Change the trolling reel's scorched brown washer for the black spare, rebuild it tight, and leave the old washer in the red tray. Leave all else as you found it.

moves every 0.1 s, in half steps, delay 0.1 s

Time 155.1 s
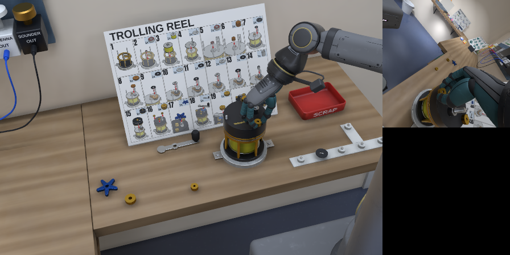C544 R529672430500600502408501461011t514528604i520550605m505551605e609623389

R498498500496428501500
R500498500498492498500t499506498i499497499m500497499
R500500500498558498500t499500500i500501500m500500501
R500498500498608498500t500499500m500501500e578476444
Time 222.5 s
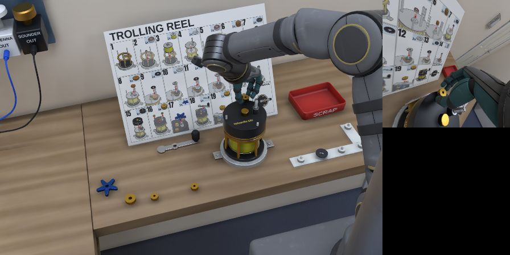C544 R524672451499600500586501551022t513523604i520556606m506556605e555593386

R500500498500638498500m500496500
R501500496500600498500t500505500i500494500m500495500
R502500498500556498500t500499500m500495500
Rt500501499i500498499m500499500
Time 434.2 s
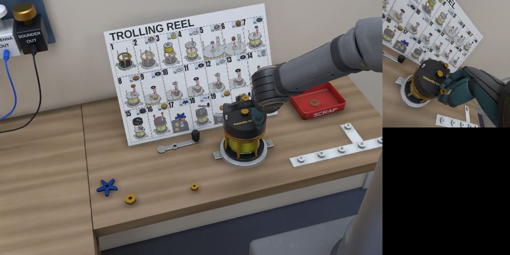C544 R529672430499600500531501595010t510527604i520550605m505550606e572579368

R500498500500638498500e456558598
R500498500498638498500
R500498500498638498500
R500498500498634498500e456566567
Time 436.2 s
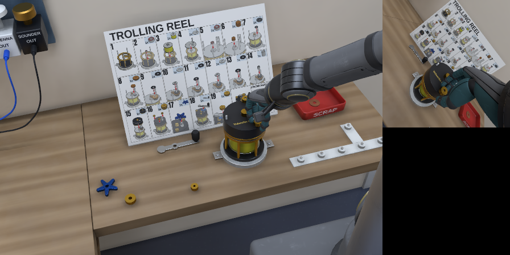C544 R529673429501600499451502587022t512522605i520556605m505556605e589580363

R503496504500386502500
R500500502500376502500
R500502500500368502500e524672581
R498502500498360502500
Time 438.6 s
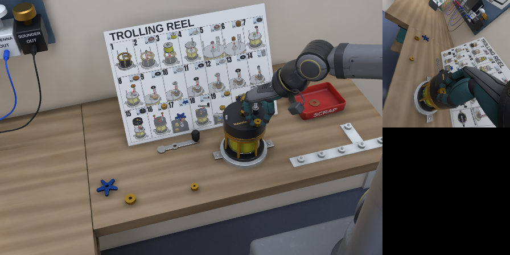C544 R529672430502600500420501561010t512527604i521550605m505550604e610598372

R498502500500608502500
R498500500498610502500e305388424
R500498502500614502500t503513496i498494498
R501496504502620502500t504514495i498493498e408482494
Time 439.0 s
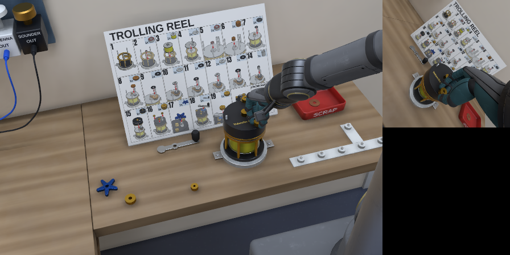C544 R528673429500600498471502596010t510528604i521549605m505552605e579576360

R501496504502628500500t506514495
R501498506502632500500
R501498504500634500500m500494497
R500498502500634498500e464554598
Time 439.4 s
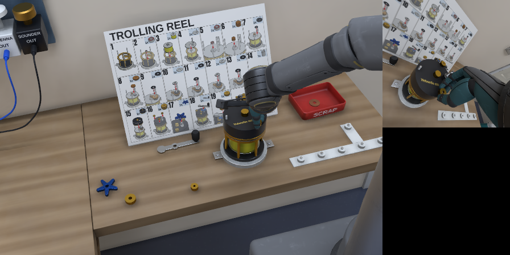C544 R528672430499600500544500590010t511527604i520549605m505551604e572579368

R500500500498636498500
R500500500498636498500
R500500500498634498500e453564576
R500500500498628498500
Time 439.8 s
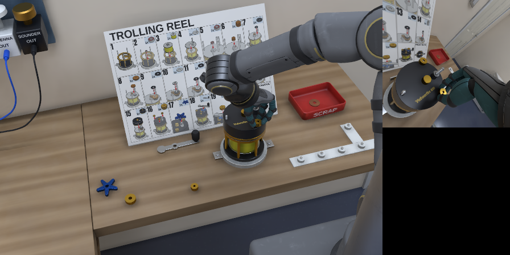C544 R528672430499600501594501533010t511527604i520549605m505551605e565588382

R502500500498596498500
R502500500496550499500t504512496i498494498m500495498
R500500500498480498500t502505499i499498499m500498499
R500500500498420498500t500499500i500501500m500501500e522468472
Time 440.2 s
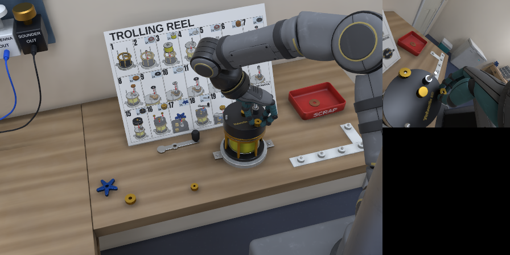C544 R528672430500600501600500497011t511527604i520550606m505552605e561593387

R500498500498378500500t500499500m500501500
R502498498498362500500t500498500i500502500m500502500e548440432
R502498498500358500500t500498500i500502500m500502500
R502500498500358498500t500496500i500504500m500504500e549442408
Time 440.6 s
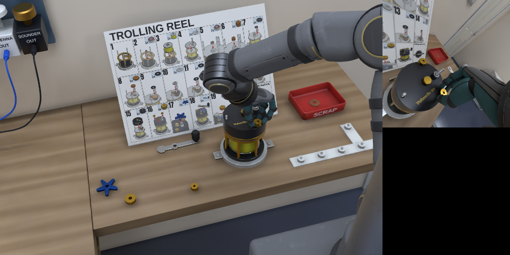C544 R528672430499600500576501565016t512525604i520552606m505554605e568584377

R502500498500358498500m500502500
R502500498500358500500
R502502498498358500500i500503500e532470420
R502504498498360500500t501500500e568496466
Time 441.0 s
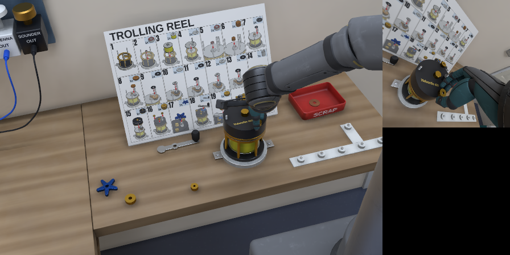C544 R528672430501600499503501600021t512522604i520555606m505556605e574576361

R500502500498368502500m500501500
R495496507501380504500m501504501
R495496509501388504500m501504501e695628576
R501494506501388504500e673662577
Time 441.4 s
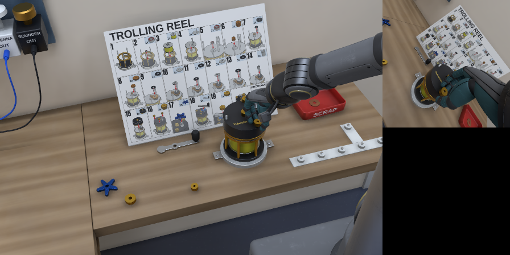C544 R528673429501600500436501577023t512522604i520557605m505557605e598586367

R501496504500384502500m501500500
R500498502498376502500
R500500500498366502500
R500502500498360502500
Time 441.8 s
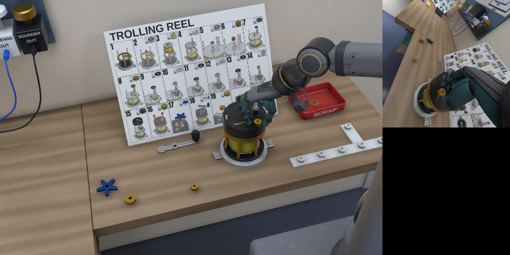C544 R529672430501600500402501518023t512522604i520557605m506557605e615615380

R500502500500356502500t500502500i500498500m500498500e443600590
R498500500500356500500t500505500i500494500m499495500
R500500500500360500500
R500498500500394500500t500504500i500494500m500495500e417520555
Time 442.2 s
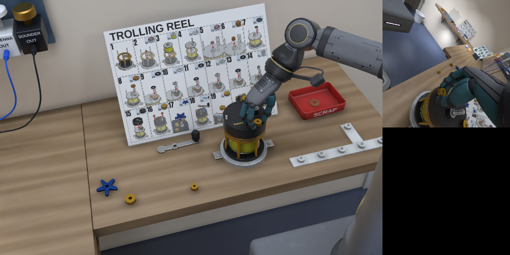C544 R529672430500600500415500448017t513524604i520554606m505554605e608628391

R500498500i500496500m500495500
R500498500500478498500t500505499i499497499m500498499
Rt501511497i498495498m500497498
Rt501514495i498495497m500497497
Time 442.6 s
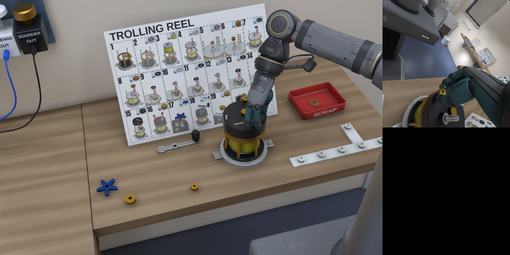C544 R529672430499600499439499421013t513525605i520550606m505551605e598630398

Rt501510496i499496498m500498498
R500498500502516500500t501511497i499494498m500496499
R500498500502560500500i499493498m500495499
R500498500502602500500e579482448
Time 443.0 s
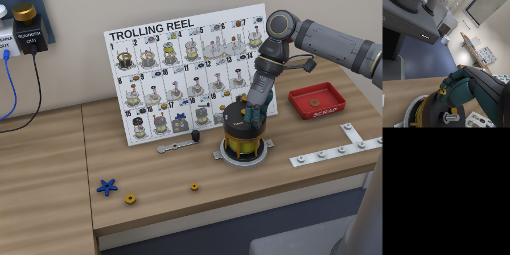C544 R529673430500600500431500427012t513527604i520551605m506551605e600630397

R500498500500630500500t501512496
R500498500498640500500t501513496i499492498m499495498
R500498500498642502500t501515495m499494497e562412412
R500498500500638502500
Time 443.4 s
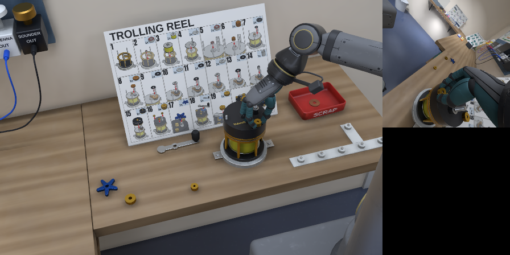C544 R529672430501600500400501497011t512527604i520550606m505550605e614621384

R500498500500628502500
R500498500500618502500
R498498500501610504500
R498500500500602502500e321332414
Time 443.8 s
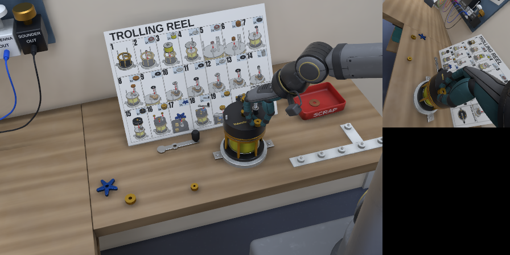C544 R529672430501600500418501557011t512527604i521550606m505550605e611601373

R498502500500594500500
R500500500500590500500
R500498502500592500500e356454441
R502496502502600502500t505515496
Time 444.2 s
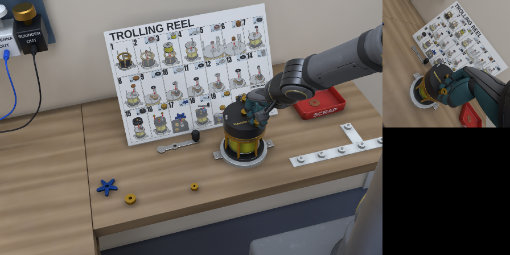C544 R528673429501600499460502592010t510528604i520549605m505551605e580577360

R503496504502614500500
R503496506502630500500
R501498504500640500500t504513495i498492497m500491496e490536597
R500498502500642500500
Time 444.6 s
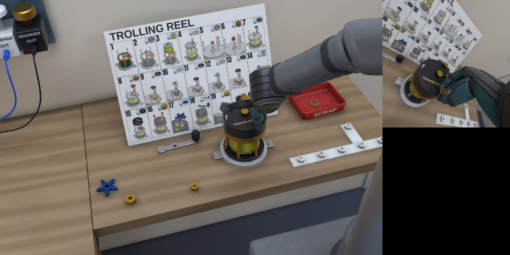C544 R528672430499600499535501594010t513527605i521549605m505551605e568577363

R500500502500642498500
R500500500500642498500
R500500500500644498500t503516495i498494498m499494498e457568589
R500500500498640498500
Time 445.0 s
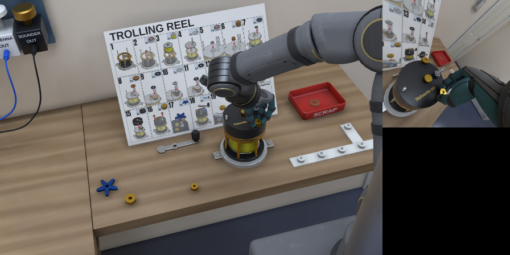C544 R529672430499600500588501547010t512527604i520549605m506551605e564584376

R500500500498606498500
Rt503513496i499494498
R502498498498488500500t501505499i500497499m500497499
R502498498498426502500t500499500i500500499m501500500e522468468
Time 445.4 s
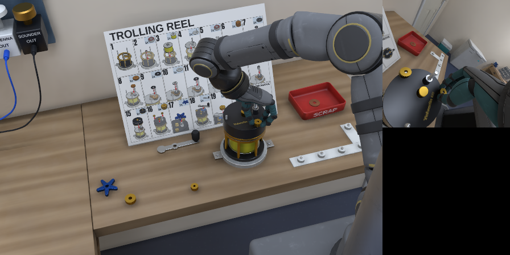C544 R528673430500600500600500496011t512527604i520550606m505551605e559592386

R502498500500382502500t500499500i500501500m500501500
R500498500500364500500t499498500i499501500m500502500
R500498500500358500500t500498500i500502500m500503500e544438415
R500500498500358498500t500496500i500505500m500505500
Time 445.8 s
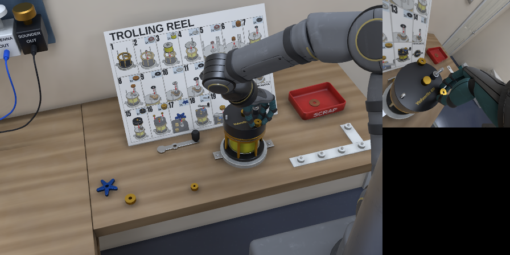C544 R528672430499600500578500563016t512525605i520551606m505553606e565583375

R502500498500358500500i500505500
R502500498500358500500t500498500m500502500
R502500500500366500500
R502500498498378500500e519484451
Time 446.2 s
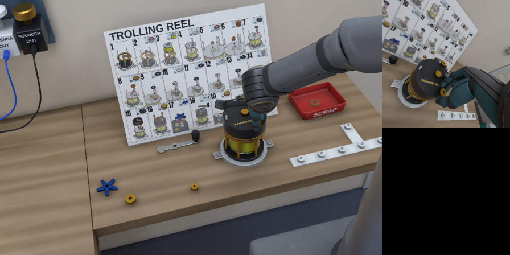C544 R528673430501600499506501600023t512522605i520556606m505557606e569575359

R502502500498386502500
R497500505498388502500m501502500
R497498509501388504500e696582582
R501496508501384504500m501502500e720632592
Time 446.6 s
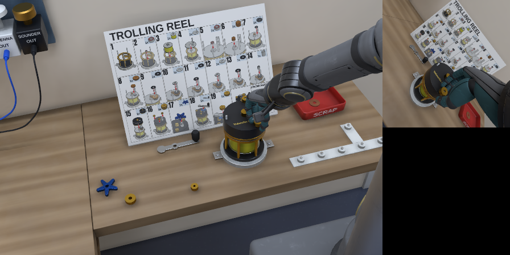C544 R528673429502600499443502582022t512522605i519555605m505556605e586579362

R501496508501378504500e685662589
R501496504499370504500i501501500e635680591
R500498502498364502500m500499500
R500500500498360502500
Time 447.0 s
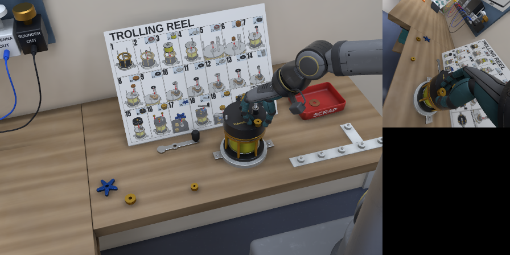C544 R529672430501600500406501533023t512522605i520556605m506558605e609599373

R500500500498358502500
R500500500498356500500t500506500i499495500m500495500
R498500500498356500500e410564586
R498500500498382500500t500506500i500495500m500495500
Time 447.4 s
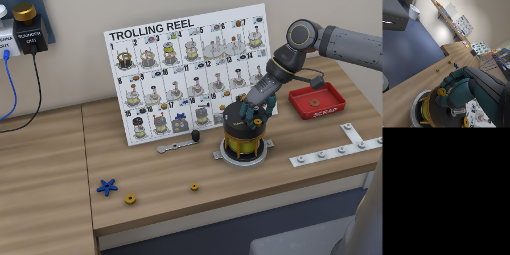C544 R529672430500600500417500444016t512525605i520553605m506553605e605623392

R498500500498426500500i500495500m500495500
Rt501506498i500498499m500498499
Rt501512496i499496498m499497498
Rt501517494i499494497m499496497
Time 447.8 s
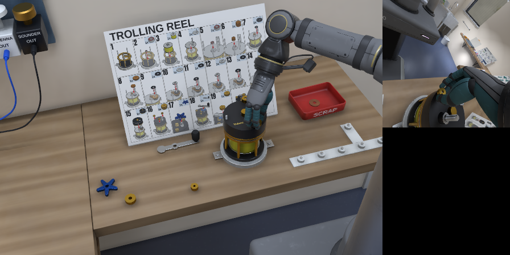C544 R528673430499600499439499421012t513526605i520551605m506551605e597626397

Rt501515495
R500498498500508498500t500515495i499493498m500494498
R500498498502546498500m500495498
R500498500502590498500e570478453
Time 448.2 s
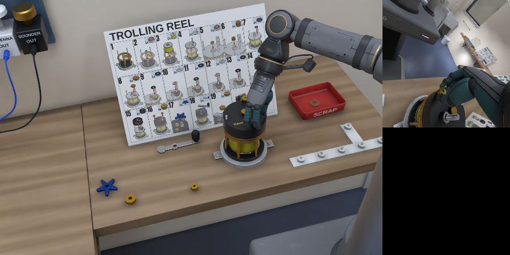C544 R528673430500600500434500425011t513527604i520551605m505550604e599625397

R500498500500624500500
R500496500500638502500
R500498500500640502500
R500498500500640502500
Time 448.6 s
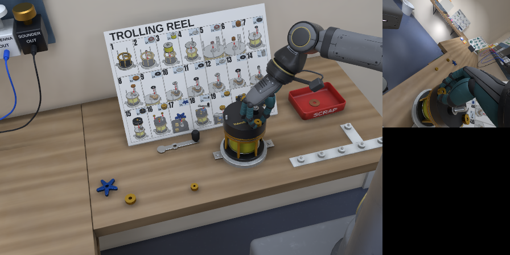C544 R529673430501600500400501490010t511528604i521551605m505550604e612616384

R498498500500636502500
R498498500500632502500t504515495e407326405
R498498498500614502500
R498500498500596502500
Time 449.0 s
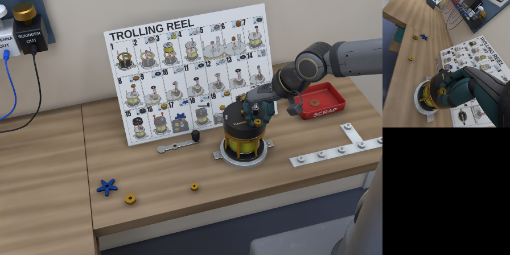C544 R529673430501600499422501562010t511528604i520550605m505550604e600588368

R498500500500580502500
R498500500500570502500
R498498500502562500500
R498496502502556500500
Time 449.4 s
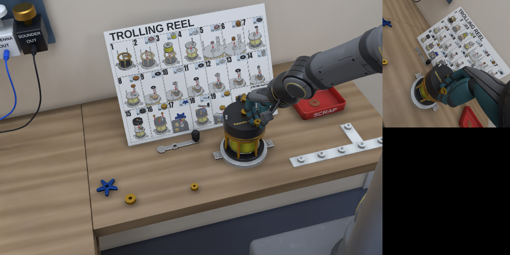C544 R529673429500600499455501589010t511528604i520550605m505551604e574575357

R498496500500560500500
R498496502500572500500
R501498504500594500500t506514495i498493498
R499498506502616500500
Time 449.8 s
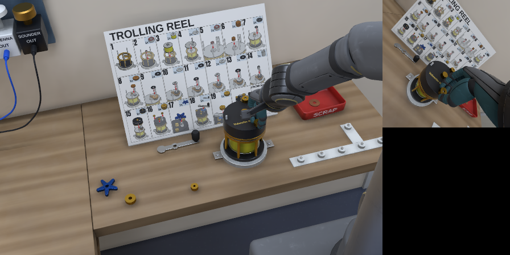C544 R529673429500600499493501600010t511529604i521551605m505552605e565574354

R499498504502632500500
R499498504502640498500
R498498502500642498500
R498498502498642498500
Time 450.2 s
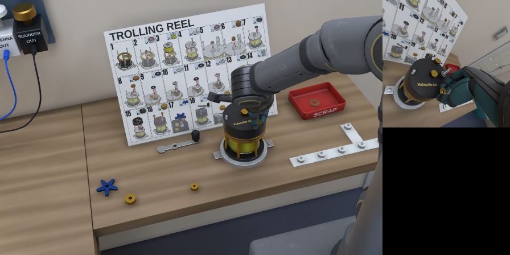C544 R529673430499600500557501582011t513527604i520550605m505550604e563577362

R498498502498642498500
R500498502497642496500e460566587
R500498500497618496500
R500500500497574496500
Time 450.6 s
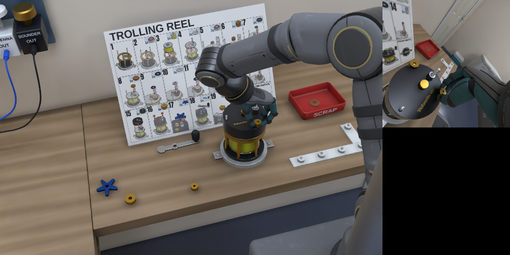C544 R528673430499600501600501506011t512527604i520551605m505550605e555588380

R500498500498512498500t502508498i499496499m500497499
R500498502498452500500t500499500i500499500m500499500
R500498502498408500500i500501500m500501500
R500498500500386500500t500498500i500501500m500502500
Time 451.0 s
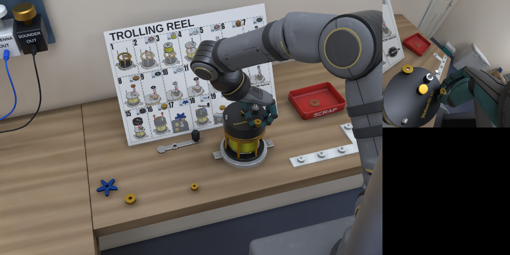C544 R529673430499600500599501517013t512526604i520551606m505551605e555587379

R500500500500378500500t500498500i500502500m500502500e536448432
R500500500500378500500t500498500i500503500m500503500
R502500500500378500500t500497500i500503500m500503500
R502500500500378500500i500503500
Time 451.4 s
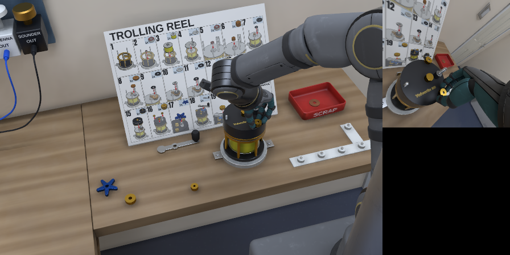C544 R528673430500600500564500577019t512523604i520554605m505555605e561578367

R502498498500378500500
R502500498500378500500
R502498500500390500500t501500500i500501500
R500500500500408502500m500501500
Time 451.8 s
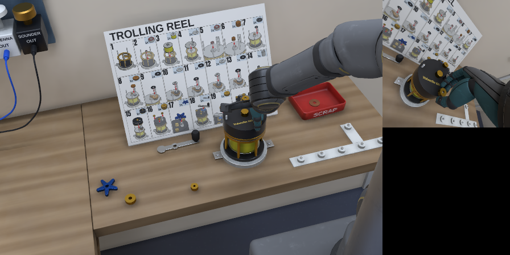C544 R529673429501600500506500600022t512522604i520556606m505556605e564575357

R498498502500426502500m501501500
R495500505500438502500e541504516
R495502509498438502500t500505500i500499500m501501501
R497500507498428502500e629532562
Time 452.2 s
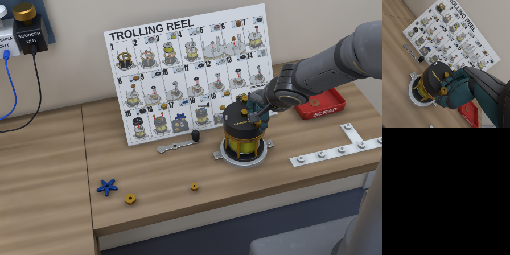C544 R529673429501600500459501591021t513523604i520556605m505556605e570574355

R501498504498418502500t500505500m500500501e662556569
R501496504501430504500t500505500m500501500
Rt500501500i500499500m500499500
R501496504498482502500t500506498i500496499m500496498
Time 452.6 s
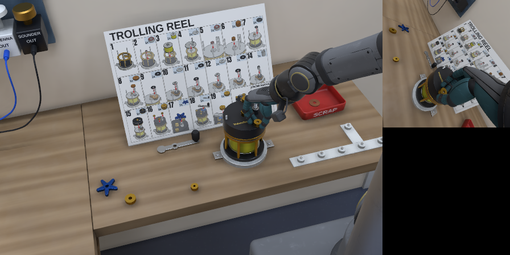C544 R529673429500600501427500568017t513526605i520556606m505555605e593582365

Rt501512495i499494498m500493497
Rt501515494i499494498m500493497
Rt501514495
R498498502500506500500i500496499
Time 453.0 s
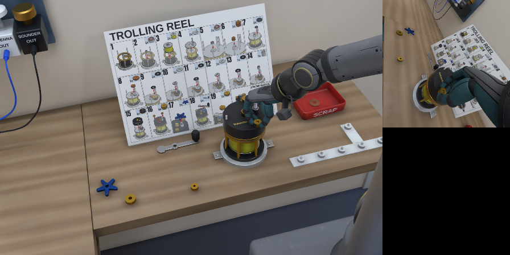C544 R529673429500600500425500566012t514528604i519552604m506552604e595584365

R498498502500528500500t500513496
R498500502498550500500
R498500500498560500500
R498500502500558500500
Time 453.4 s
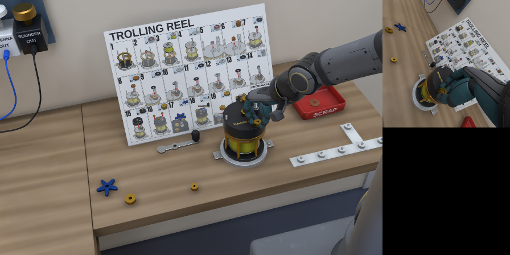C544 R529673429500600499441501581011t512528604i520551604m506552604e582577360

R500500502502552500500
R500498502502546500500
R500496502500542500500t504513495
R500496502500544500500
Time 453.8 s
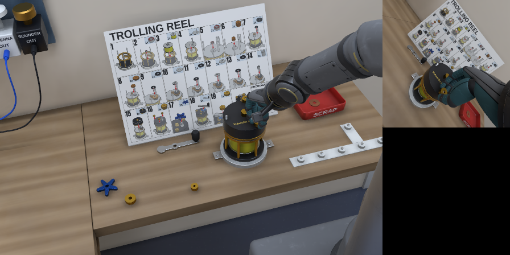C544 R528673429500600500466500594011t511528604i520551604m506552604e567574354

R503498504500558500500
R503498504502578500500
R503498506502602500500
R505498507500622500500t503511497m498491496
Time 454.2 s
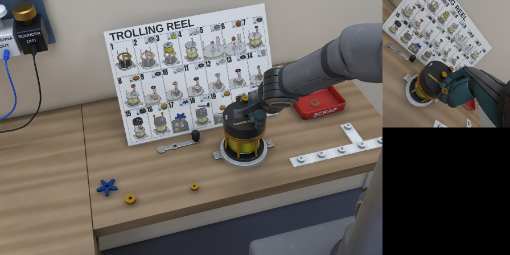C544 R528672429500600500505500600011t513529603i520551604m506554605e563574354

R503500506500634500500
R503500504500640500500
R502500502500642498500
R502500502498642498500t504514495
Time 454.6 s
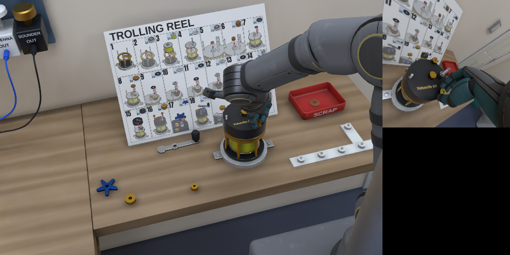C544 R528672430499600501574500567011t512527604i520550604m505552604e557579366

R502500500498642498500
R504502499498632500500t505515495
R504502497498592500500
R502502498498548500500
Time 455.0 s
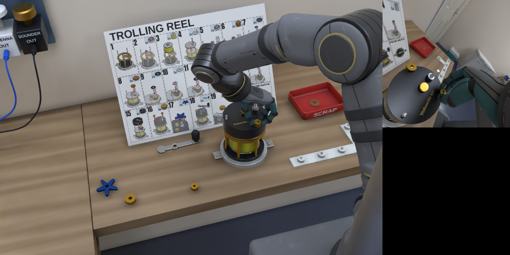C544 R528672430500600501600500499011t513528604i520550604m505553605e550588378

hold
R502502498498504500500
hold
hold
R504500497498510500500t504517493i498494498m499490496
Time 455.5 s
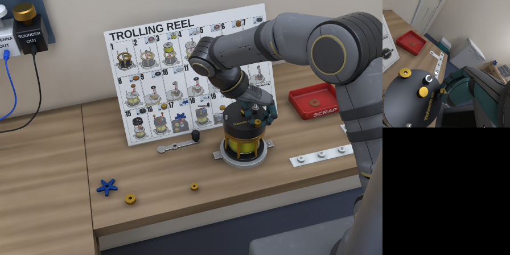C544 R528672430500600501600500492011t513529604i520551604m505553605e550589379

R504500497498524500500t504518493m499489496
R502502498498538500500
R502502498498546500500m500490496
R502502498498548500500
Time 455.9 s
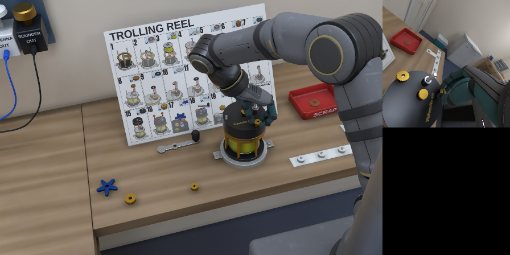C544 R528672430500600500598500478010t513529604i519551604m504552605e549591381

R502502498498548500500
R502500498498538500500
R502500498500524500500
hold
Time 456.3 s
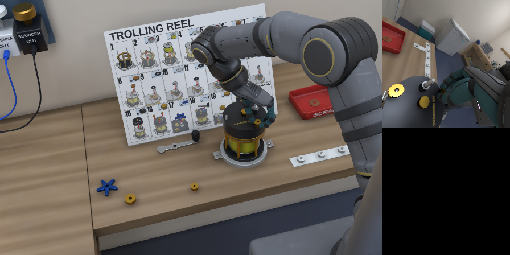C544 R528672430500600500590500456010t513529604i519550604m505552605e548594384

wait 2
Rt504513496i499496499m500492497
Rt501504499i500499500m500498499
Rt500499500i500501500m500501500
Rt500499500i500502500m500501500
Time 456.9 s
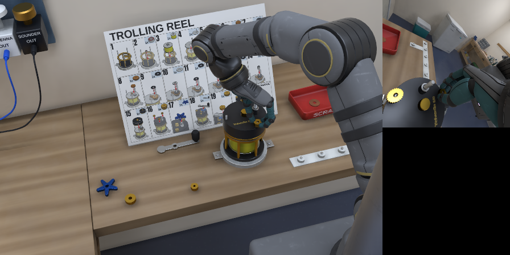C544 R529672430501600501588500452012t512528604i520551604m505553605e548594384

Rt501499500i500502500m500502500
Rt501498500i500502500m500503500
Rt501494500i500506500m500505500
Rt501493500i500507501
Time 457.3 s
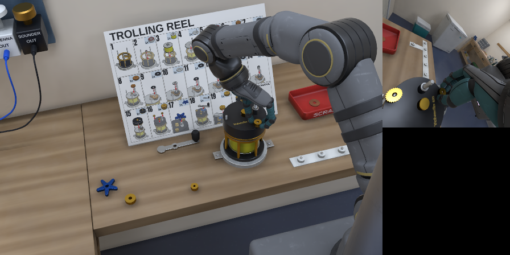C544 R528672430501600500588500452016t512526604i520553604m505555605e548594384

Rt500495500i500505501
Rt500498500i500501501
R502496500
R502480500
